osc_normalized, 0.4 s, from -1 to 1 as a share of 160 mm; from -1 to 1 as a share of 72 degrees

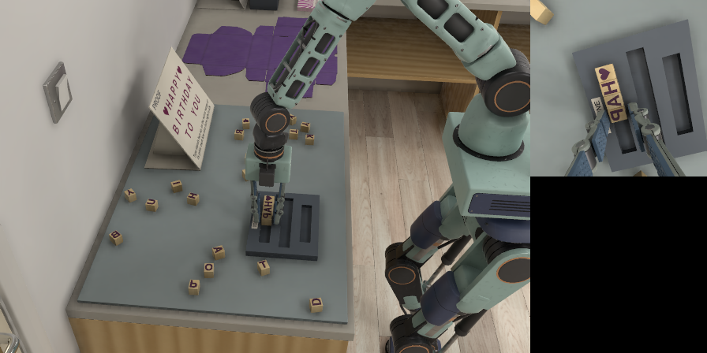R 505 92 851, 1 0 -100, -100 1 -1, 32. Base. Camera 437 1048 1793, 6 -75 -65, -100 -8 1

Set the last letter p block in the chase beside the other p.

[0.054, 0.086, 0.195, -0.001, -0.001, 0.102, 0.53, 0.000, 0.000, 0.000]
